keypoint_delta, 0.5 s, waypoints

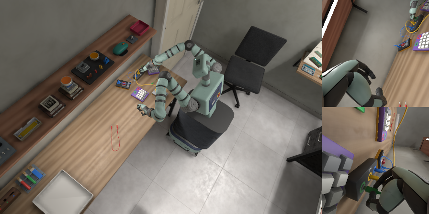R -17 1479 1158, -64 66 39, -54 -2 -84, 3, tips 15 28 90, 15 49 92, 5 38 53. L -5 1292 625, -45 89 1, 62 33 -71, 14, tips 14 -21 90, 14 -58 91, 5 -36 62. Base. Camera 1533, 10 88 46, 99 -12 0

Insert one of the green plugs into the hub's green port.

R500505501497499496502499503t500508496i502492496m500500500 L500500500497498503503501497t500500500i500500500m500500500 B500500500
